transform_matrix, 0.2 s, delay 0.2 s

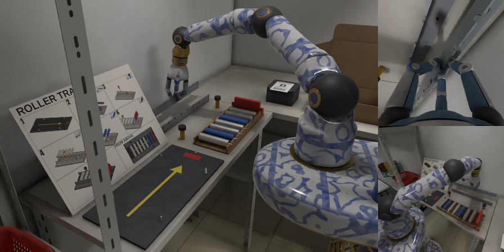R 593 -348 73, 16 -5 -99, 96 -24 17, 0, tips 0 -8 146, 5 5 146, -5 5 146. Base. Camera 186 778 562, 26 -85 -46, -96 -29 -2
matrix: 0.248 0.956 0.158 0.593 0.969 -0.242 -0.052 -0.348 -0.011 0.166 -0.986 0.073; gripper: 0.000; thumb: 0.000 -0.008 0.146; index: 0.005 0.005 0.146; middle: -0.005 0.005 0.146
base: 0.000 0.000 0.000

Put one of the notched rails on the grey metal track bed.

matrix: 0.248 0.956 0.159 0.558 0.969 -0.243 -0.051 -0.340 -0.010 0.166 -0.986 0.119; gripper: 0.019; thumb: 0.000 0.012 0.134; index: -0.017 -0.010 0.127; middle: 0.018 -0.010 0.127
